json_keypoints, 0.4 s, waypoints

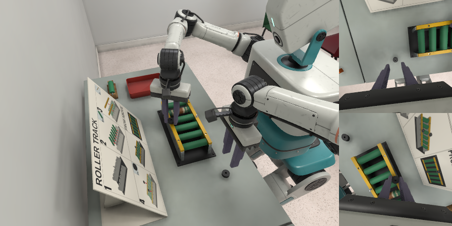R 451 -76 888, 0 0 -100, 86 -51 0, 25. L 319 149 911, 0 0 -100, 4 -100 0, 42. Base. Camera 588 496 1495, -16 -70 -70, -97 25 -3
{"right": {"points": [450.7, -75.9, 1007.9, 431.6, -64.4, 887.8, 470.6, -87.7, 888.0]}, "left": {"points": [319.4, 149.7, 1030.6, 320.2, 118.4, 910.7, 318.0, 180.0, 910.4]}, "base": [0.0, 0.0, 0.000]}

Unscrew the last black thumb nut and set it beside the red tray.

{"right": {"points": [450.7, -76.3, 1007.9, 441.7, -79.6, 887.9, 460.5, -72.5, 888.0]}, "left": {"points": [319.4, 150.0, 1030.3, 320.0, 118.7, 910.4, 317.8, 180.3, 910.1]}, "base": [-0.2, 0.0, 0.000]}
